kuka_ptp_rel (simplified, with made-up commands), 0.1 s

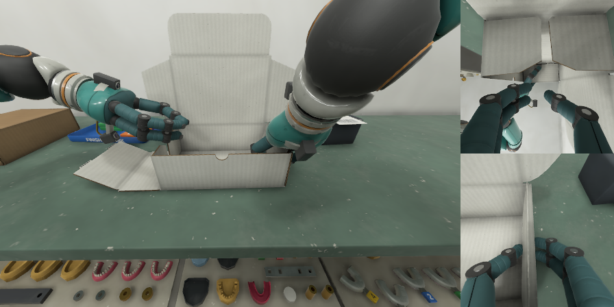R joints 116 39 -125 120 -137 58 36, 483 -103 892, 62 -4 -78, 2 -100 6, 14, tips 0 -29 144, 12 2 144, -12 2 144. L joints 48 59 -43 93 -47 54 11, 472 100 966, 3 -93 -36, 100 0 7, 19, tips 0 19 146, 12 -16 146, -12 -18 147. Torso joints 482. Base. Head 0 30. Camera 199 0 1063, 87 0 -50, 0 -100 0

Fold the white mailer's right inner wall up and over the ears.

R: PTP_REL {A1 0.02, A2 -0.01, A3 0.02, A4 0.06, A5 0.00, A6 0.06, A7 0.04}
R: GRIP(0.0)
L: PTP_REL {A1 2.03, A2 1.38, A3 -1.41, A4 3.31, A5 -4.59, A6 -1.45, A7 0.46}
L: GRIP(19.8)
